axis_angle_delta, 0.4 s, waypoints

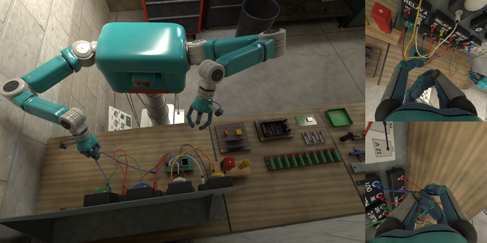R 509 -194 1029, 47 13 -87, -82 44 -37, 0, tips 0 22 80, 5 0 121, 0 -8 98, -7 0 122. L 424 249 1194, 58 -18 -80, 76 -24 60, 0, tips 0 -22 80, 15 0 123, 0 8 97, -15 0 123. Base. Camera 712 187 1860, -42 1 -91, 0 100 1

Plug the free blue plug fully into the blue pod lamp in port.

right position: -0.6 -1.0 0.1; rotation: -0.44 0.30 -0.85 3.2; thumb: 0.0 0.2 0.5; index: -0.2 0.0 -0.1; middle: 0.0 -0.9 -1.1; ring: 0.4 0.0 -0.2
left position: 0.0 0.0 0.0; thumb: 0.0 -0.1 0.5; index: 0.0 0.0 0.0; middle: 0.0 0.9 -1.1; ring: 0.0 0.0 0.0
base: 0.0 0.0 0.0
